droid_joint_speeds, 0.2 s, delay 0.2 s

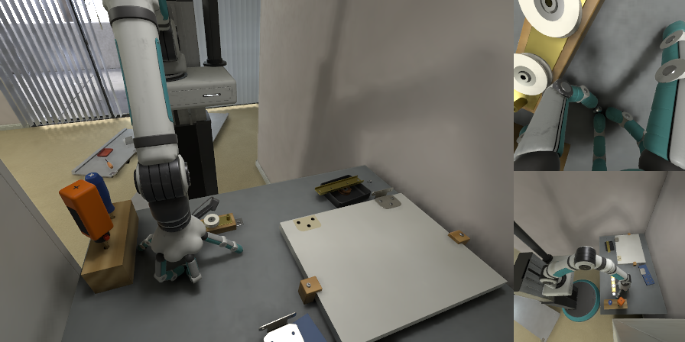R joints 2 49 102 0 29 18, 584 -15 0, 0 0 -100, 95 -33 0, 20, tips 0 -18 133, 113 -37 129, 11 15 133, -10 14 132, -113 -37 129. Torso joints 774. Camera 923 31 493, -76 26 -59, 31 95 1

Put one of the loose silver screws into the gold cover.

[0.00, 0.00, 0.00, 0.00, 0.00, 0.00, 0.94, 0.000, 0.015, 0.000, 0.000, 0.000, 0.000, -0.010, -0.015, 0.000, 0.005, -0.015, 0.000, 0.000, 0.000, 0.000, 0.000]
